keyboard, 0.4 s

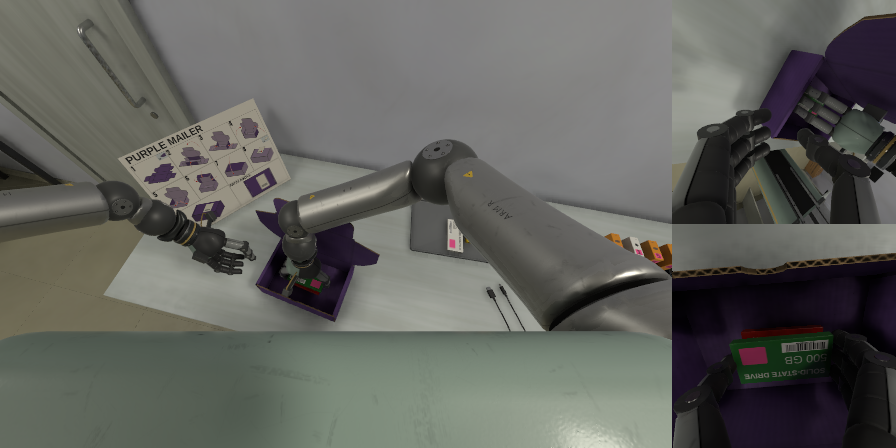R -85 763 254, -3 100 1, -93 -3 37, 105, tips 0 -63 145, 23 60 147, 0 60 147, -23 60 147. L -249 668 269, 58 81 -8, 81 -56 16, 30, tips 0 25 145, 23 -23 147, 0 -23 147, -23 -23 146. Base. Head 0 60. Camera 801, 0 87 50, 100 0 0

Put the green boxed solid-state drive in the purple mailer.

R> f7 x15 thumb 0 -9 -2 index 0 5 0 middle 0 6 0 ring 0 5 0
